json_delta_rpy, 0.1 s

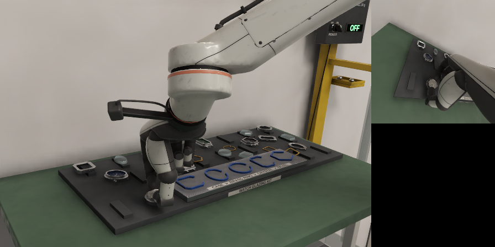R 395 615 21, 0 0 -100, 100 1 0, 16, tips 24 39 155, 24 91 157, 9 62 97, -14 58 86, -31 57 78. Base. Camera -233 758 370, 91 -28 -30, -28 -96 5

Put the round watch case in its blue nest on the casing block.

{"arm": {"position": {"x": 2.2, "y": -6.6, "z": 8.1}, "grip": 0.01, "thumb": {"thumb_x": 0.9, "thumb_y": 1.1, "thumb_z": -0.9}, "index": {"index_x": 0.7, "index_y": -1.0, "index_z": -0.8}, "ring": {"ring_x": 0.1, "ring_y": 1.7, "ring_z": -1.8}, "little": {"little_x": 0.5, "little_y": 0.0, "little_z": -1.5}}}
